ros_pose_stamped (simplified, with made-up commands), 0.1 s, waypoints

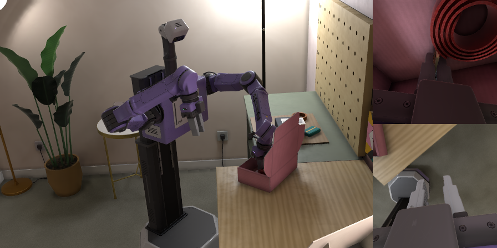R 479 -336 348, 18 3 -98, 18 -98 1, 28. L 541 14 26, -15 8 -99, -49 -87 0, 7. Base. Camera 1441 -1451 1063, -61 67 -42, 76 64 -8
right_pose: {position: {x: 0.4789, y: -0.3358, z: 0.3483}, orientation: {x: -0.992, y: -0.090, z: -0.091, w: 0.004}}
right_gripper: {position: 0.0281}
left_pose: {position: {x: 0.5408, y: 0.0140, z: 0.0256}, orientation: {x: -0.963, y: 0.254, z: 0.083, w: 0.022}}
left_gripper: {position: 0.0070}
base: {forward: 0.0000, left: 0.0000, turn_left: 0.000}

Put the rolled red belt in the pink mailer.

right_pose: {position: {x: 0.4788, y: -0.3361, z: 0.3487}, orientation: {x: -0.992, y: -0.088, z: -0.094, w: 0.005}}
left_pose: {position: {x: 0.5409, y: 0.0141, z: 0.0264}, orientation: {x: -0.962, y: 0.260, z: 0.083, w: 0.020}}
left_gripper: {position: 0.0000}
